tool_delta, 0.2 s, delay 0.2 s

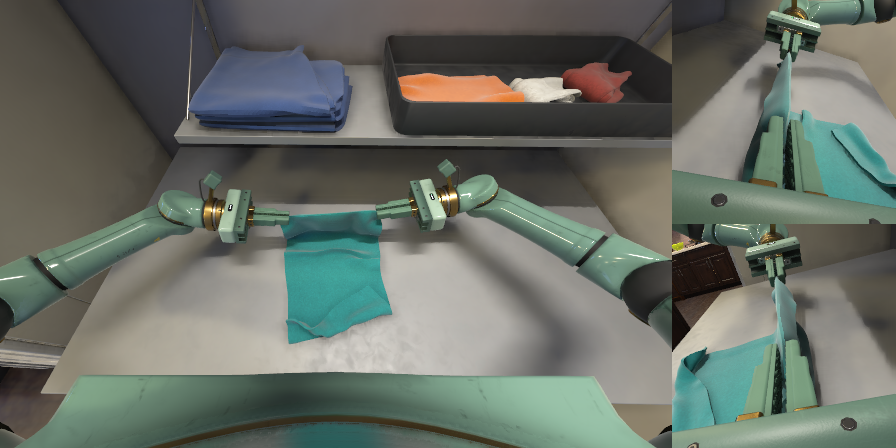R 102 435 325, -98 18 -7, -6 3 100, 6. L -115 435 308, 98 18 7, 7 -4 -100, 4. Base. Head 0 56. Camera 563, 0 83 56, 100 0 0

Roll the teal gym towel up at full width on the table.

R548477490496510505501 L550516491495509496496 E501500
